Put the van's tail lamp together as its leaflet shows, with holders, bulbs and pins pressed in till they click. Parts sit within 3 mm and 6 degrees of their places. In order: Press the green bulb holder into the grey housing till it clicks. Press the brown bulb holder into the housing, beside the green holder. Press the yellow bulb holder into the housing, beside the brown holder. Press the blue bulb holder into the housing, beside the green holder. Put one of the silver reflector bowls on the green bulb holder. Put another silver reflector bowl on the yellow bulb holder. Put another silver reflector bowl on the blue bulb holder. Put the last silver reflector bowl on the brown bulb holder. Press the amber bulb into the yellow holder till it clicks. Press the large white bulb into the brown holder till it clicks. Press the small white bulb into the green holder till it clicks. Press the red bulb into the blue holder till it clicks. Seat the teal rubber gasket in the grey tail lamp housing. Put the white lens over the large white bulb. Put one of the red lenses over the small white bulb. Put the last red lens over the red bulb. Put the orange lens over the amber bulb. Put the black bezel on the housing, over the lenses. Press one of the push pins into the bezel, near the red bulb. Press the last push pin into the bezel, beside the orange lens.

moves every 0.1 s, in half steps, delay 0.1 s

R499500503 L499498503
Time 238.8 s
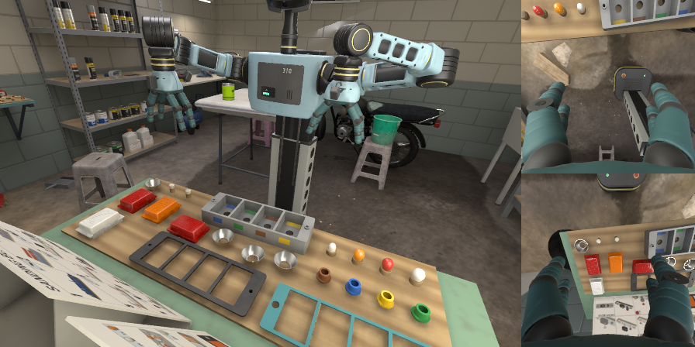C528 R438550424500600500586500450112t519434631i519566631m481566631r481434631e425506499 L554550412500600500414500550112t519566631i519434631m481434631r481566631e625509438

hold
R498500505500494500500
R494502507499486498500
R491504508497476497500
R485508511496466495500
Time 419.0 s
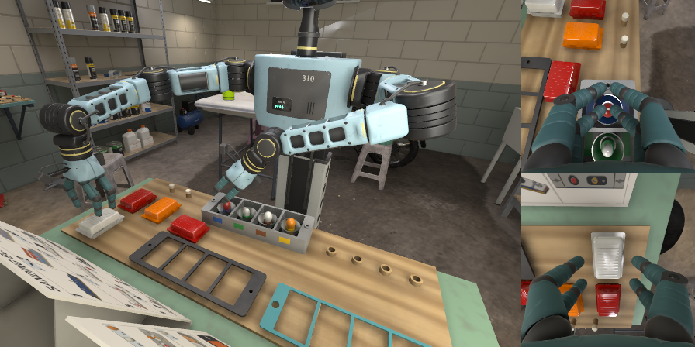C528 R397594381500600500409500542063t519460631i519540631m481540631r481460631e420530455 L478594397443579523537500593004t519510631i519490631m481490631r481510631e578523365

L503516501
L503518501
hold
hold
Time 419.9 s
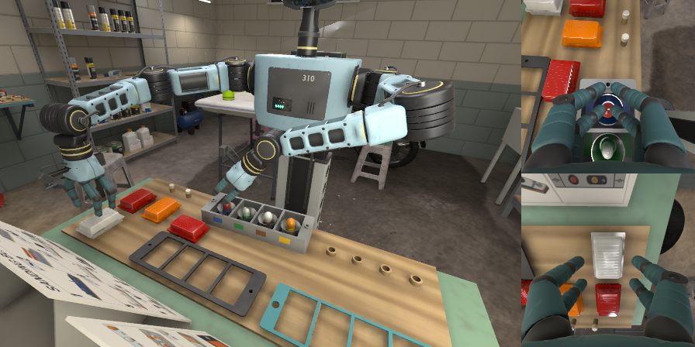C528 R397594382500600500409500542063t519460631i519540631m481540631r481460631e420530454 L478594397443579523537500593009t519513632i519488631m481488631r481512631e578523365

L524460475502488495500m500494500
L547460449506474488500i500499500m500499500r500501500
L565472423507462483500
L577488406509454478500m500502500
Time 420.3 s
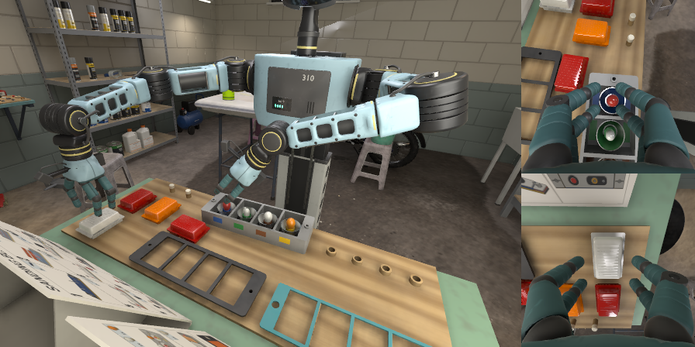C528 R397594382500600500409500542063t519460631i519540631m481540631r481460631e420530455 L482589392444581519529497596019t519518632i519482631m481481631r481519632e582519365

L583498399509450476500
L583502396509448476500e558480506
L583502396509446476500r500499500e550482507
L583502396509446473500e544482508
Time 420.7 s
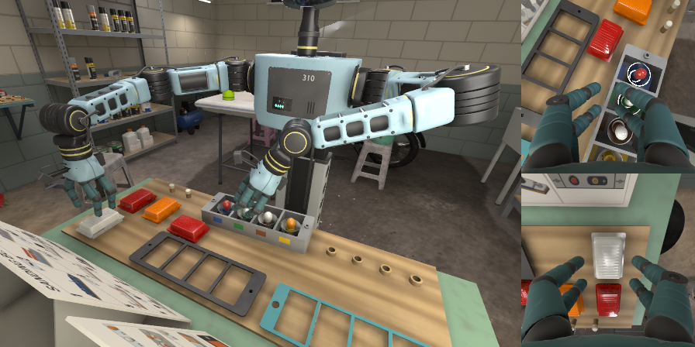C528 R397594381500600500409500542063t519460631i519540631m481540631r481460631e420530455 L495588375451587509500490599019t519518632i519483631m481482631r481518632e594516365

L585504395509446473500e539488508
L584504393509448473500e532490507
L584504393509448473500
L583502394508448474500
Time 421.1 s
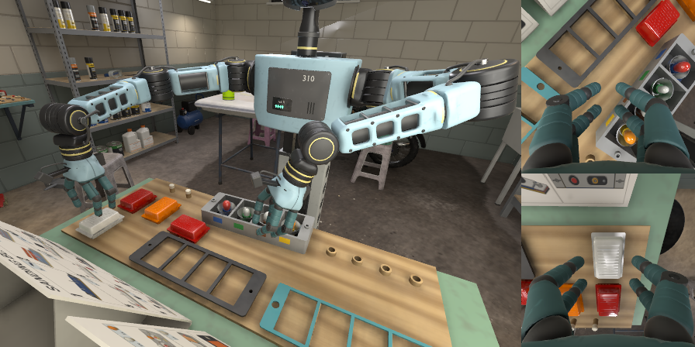C528 R397594381500600500409500542063t519460631i519540631m481540631r481460631e420530455 L509589357463593501468486594019t519518632i519483631m481483631r481518632e601514367

L583504394508446474500
L584504393508448474500
L584504393509448473500
L584504393510448475500
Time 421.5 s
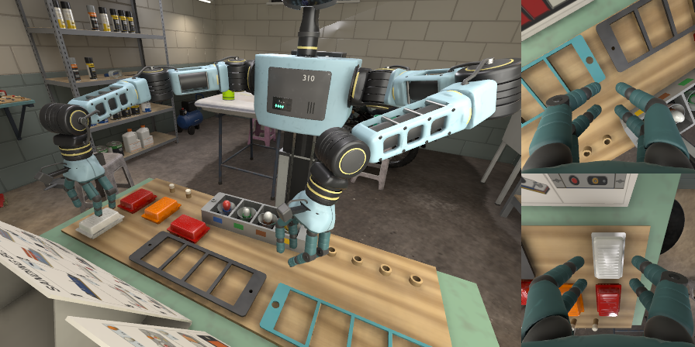C528 R397594381500600500409500542063t519460631i519540631m481540631r481460631e420530455 L523590339477597497440488579019t519518632i519483631m481483631r481518632e604513367

L583504394508446474500e473500495
L582504397508448474500e463504493
L574504405506450475500e454508491
L565508418506456480500e451514490
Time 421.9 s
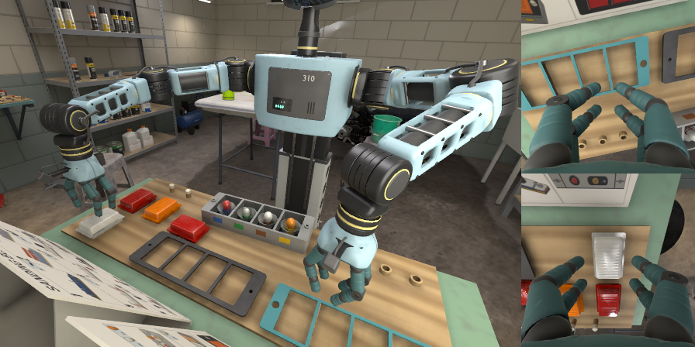C528 R397594381500600500409500542063t519460631i519540631m481540631r481460631e420530455 L537591321492600498418494557019t519518632i519483631m481483631r481518632e602514367

L546514443504470485500e459518493
L528520467
L514516487
hold
